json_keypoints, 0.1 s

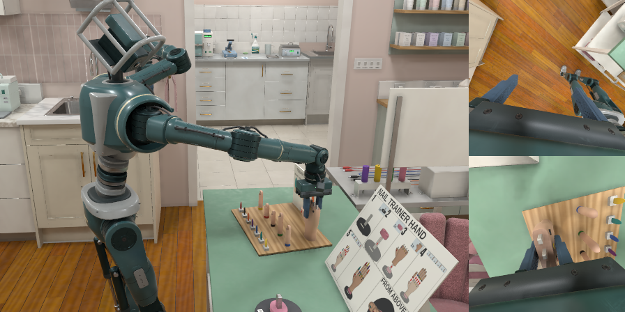R 537 -438 100, 0 0 -100, -97 23 0, 30. L 294 494 376, 0 0 -100, 0 -100 0, 110. Base. Camera -385 -1530 801, 46 82 -33, 87 -49 1
{"right": {"points": [536.9, -438.6, 220.4, 561.2, -444.2, 100.4, 512.2, -432.5, 100.5]}, "left": {"points": [294.1, 494.3, 496.4, 294.0, 429.4, 376.4, 294.1, 559.4, 376.5]}, "base": [0.0, 0.0, 0.000]}

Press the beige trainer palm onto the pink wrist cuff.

{"right": {"points": [536.8, -438.6, 224.9, 546.6, -440.7, 104.9, 526.8, -435.9, 104.9]}, "base": [-0.1, -0.2, 0.000]}
